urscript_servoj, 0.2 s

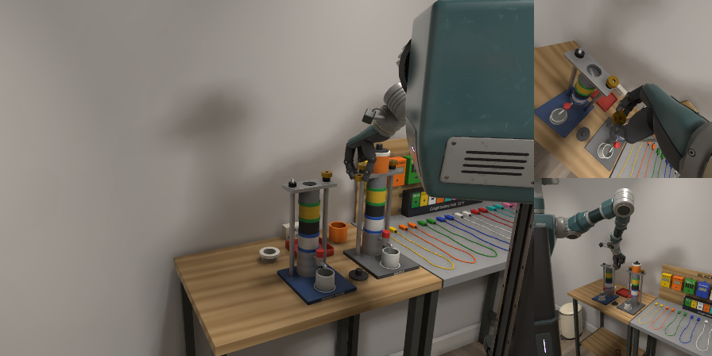R joints 56 140 -104 140 -155 28 -96, 171 -469 295, -1 1 -100, 78 -62 -1, 20, tips 16 26 124, 24 62 126, 7 60 125, -10 43 56, -22 42 51. Torso joints 857. Base. Camera 169 578 595, 22 -93 -29, -97 -23 -1
servoj([0.9805, 2.4479, -1.8180, 2.4457, -2.7123, 0.4878, -1.6788])
rq_move(202)
set_thumb([0.016, 0.026, 0.124])
set_index([0.024, 0.062, 0.126])
set_middle([0.007, 0.060, 0.125])
set_ring([-0.010, 0.043, 0.056])
set_little([-0.022, 0.042, 0.051])
set_torso([0.857])
set_base([0.000, 0.000, 0.0000])

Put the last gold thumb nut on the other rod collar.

servoj([0.8672, 2.4271, -1.6588, 2.4415, -2.5533, 0.3603, -1.8765])
rq_move(242)
set_thumb([0.019, 0.053, 0.114])
set_index([0.021, 0.046, 0.120])
set_middle([0.005, 0.049, 0.120])
set_ring([-0.010, 0.042, 0.056])
